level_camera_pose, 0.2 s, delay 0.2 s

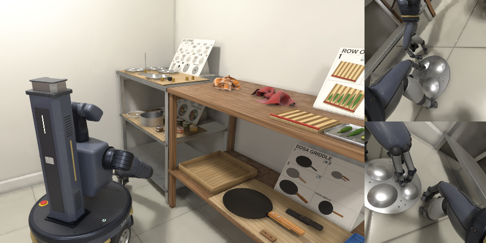R -448 1153 1748, 0 100 0, -2 0 100, 15, tips 16 33 124, 23 63 125, 6 64 125, -10 40 65, -22 39 59. L -591 1149 1764, 12 99 0, -99 12 -2, 96, tips 15 8 123, 24 -104 125, 6 -106 125, -10 -40 66, -21 -39 60. Base. Camera 1168, 1 33 95, 100 -2 0
R388788687500600500498500600015t500500500i500500500m500500500r500500500l500500500 L352787691512599500401512498096t500500500i500500500m500500500r500500500l500500500 B500500500

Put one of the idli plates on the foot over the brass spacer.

R388789687501600500498500600028t499491501i501506501m500502501r500500501l500500501 L352787691513599500401513498096t501500500i499498500r500499500l501500500
